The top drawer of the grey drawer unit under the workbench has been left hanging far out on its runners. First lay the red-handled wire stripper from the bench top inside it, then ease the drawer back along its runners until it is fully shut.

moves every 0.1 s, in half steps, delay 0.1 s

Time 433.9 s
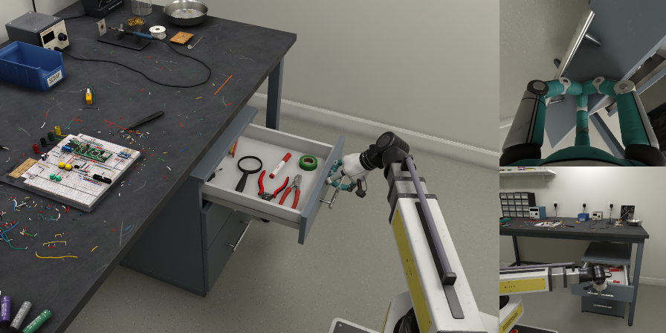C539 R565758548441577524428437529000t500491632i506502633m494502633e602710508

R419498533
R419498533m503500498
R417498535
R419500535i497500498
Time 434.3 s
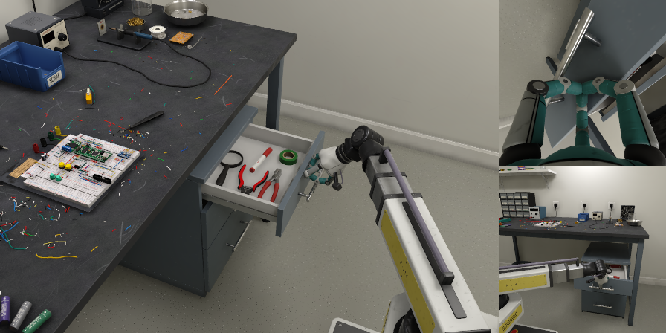C539 R549758555442578524428437529000t500491632i506502633m493502633e588710515

R419500533t500502499
R419500533i496500497
R417500534
R417500535
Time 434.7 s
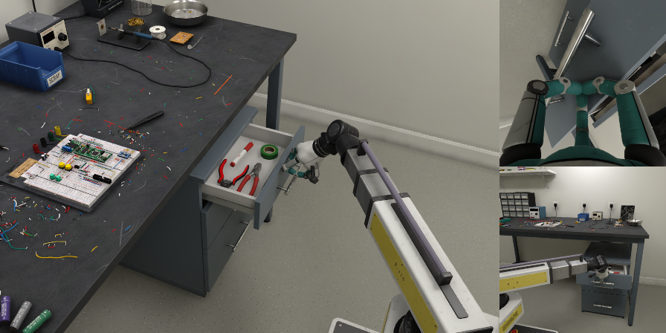C539 R532758561442578524428437529000t500491632i506502633m493502633e575710522

R419500535
R419500533
R426500530t500501499
R432500529
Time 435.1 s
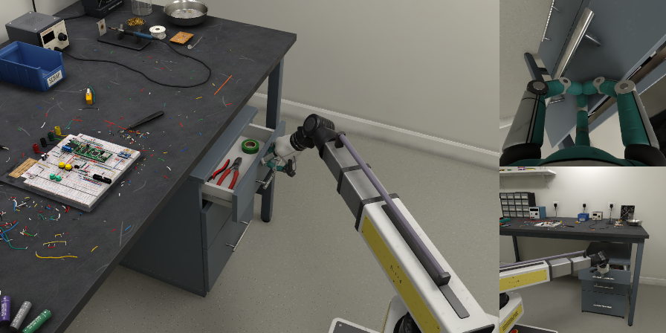C539 R516758568442578524428437530000t500491632i506503633m493503633e560710529

R442500525
R449500521i497500498
R459500518
R466500514
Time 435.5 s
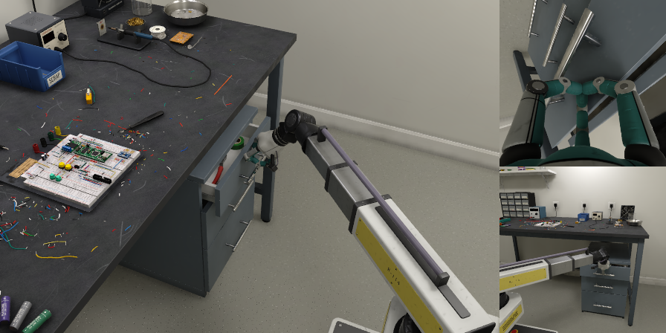C539 R503758573442578524428437530000t500491632i506503633m493503633e549710535

R474500511t500502499
R479500510
R489500506
hold
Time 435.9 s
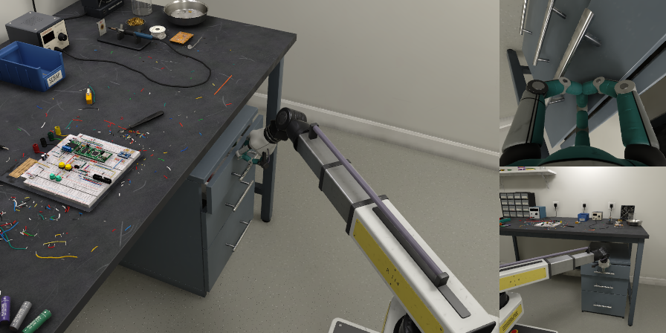C539 R498758576442578524428437530000t500491632i506503633m493503633e544710538

R500500500m503499498
hold
hold
hold
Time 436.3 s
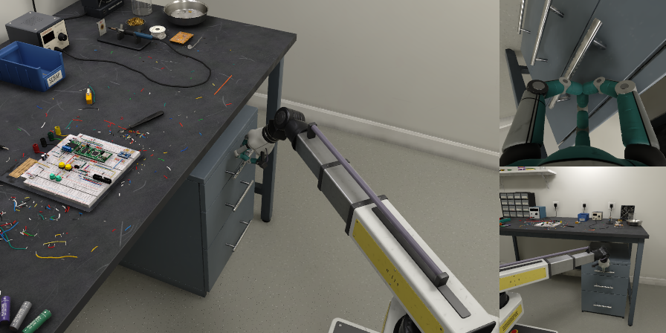C539 R497758576442578524428437529000t500491632i507503633m494503633e543710538

hold
Rt500502499
R498500500
R494500503
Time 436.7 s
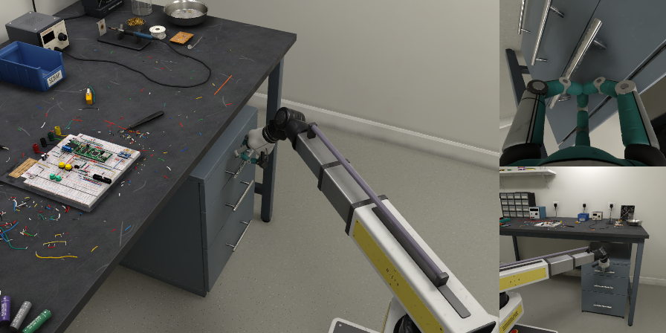C539 R497758576442578524428437529000t500491632i507503633m494503633e544710538

R491500504
R489500504t500502499
R489500504
R489500504
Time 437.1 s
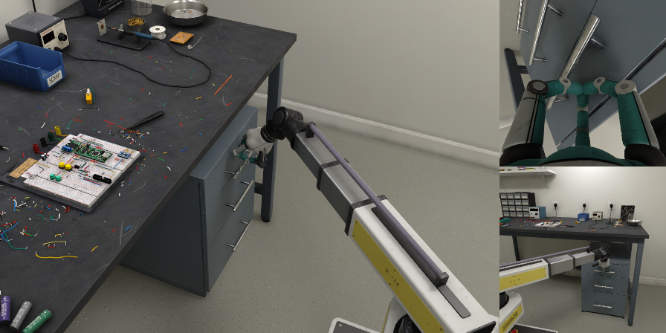C539 R495758577442578524428437529000t500492632i507503633m494503633e542710539

R489500504
R489500504
R489500504
R489500504
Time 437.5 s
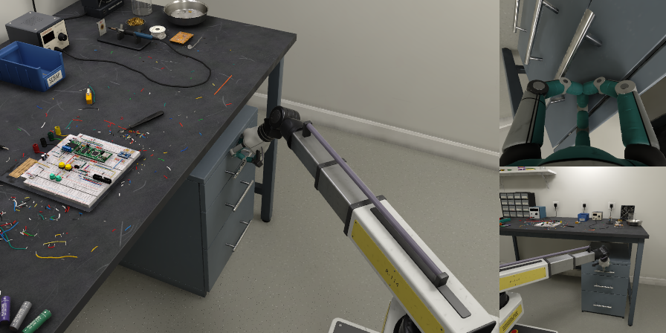C539 R493758578442578524428437529000t500492632i507503633m494503633e540710540

R485500507
R481500508t500503499
R500500500t500503499
hold
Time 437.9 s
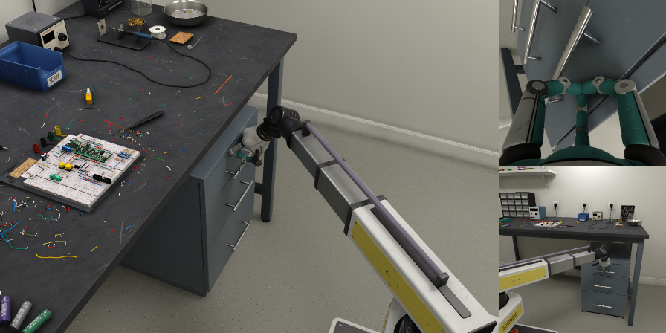C539 R493758578442578524428437529000t500491632i507501632m494501632e540710540

R498502500m502501498
R496502501t500502499
R498502500
hold
R504500499
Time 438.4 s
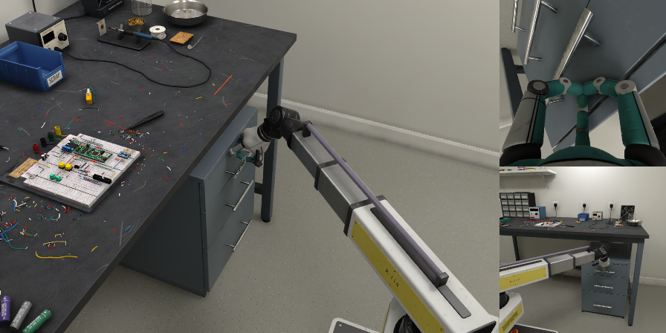C539 R493758577442577524428437529000t500492632i506503633m493503632e540710540

R523500492
R547500481
R575500468
R592500461t500499502i500500501m500500501
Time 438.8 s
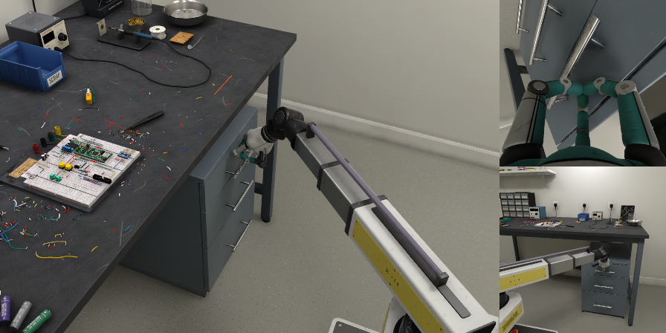C539 R497758576442577524428437529000t500492632i506504633m493504632e544710538

R600500457t500478514i519511514m481511514
R596500460t500446519i551530518m450530518
R587500464t500434512i560535512m441534512
R570500471t500449502m450529501
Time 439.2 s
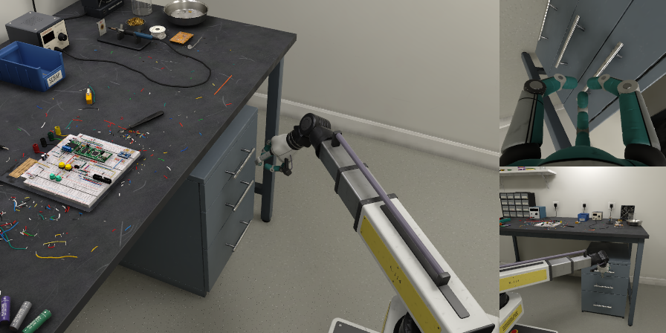C539 R517758567441577524428437529038t500472645i522513646m477513645e562710528

R551500479t500471495i527515494
R534500488t500488497i511506496
Rm497501499
R504500499
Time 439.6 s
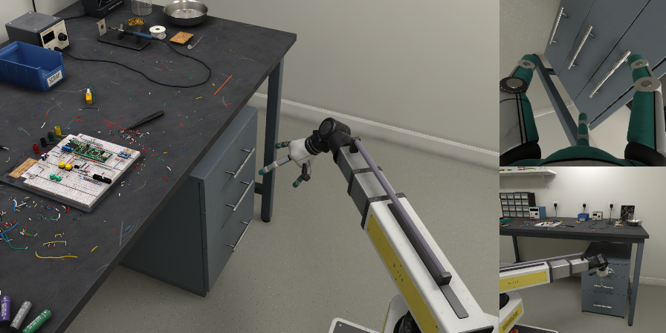C539 R529758563441577524428437529142t500419647i570541647m429542647e572710523

hold
R500500500i499500500m501499500
hold
hold
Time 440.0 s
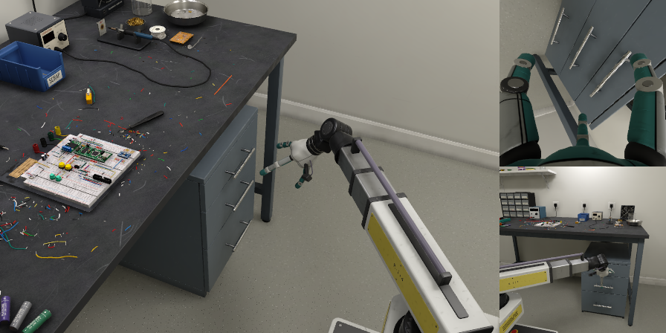C539 R530758563442577524428437529142t500417647i572541647m428541647e572710523

hold
hold
hold
hold
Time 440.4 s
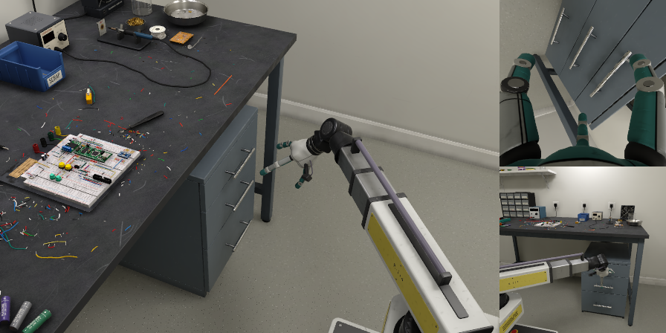C539 R530758563442577524428437529142t500417647i571541647m429541647e572710523

done
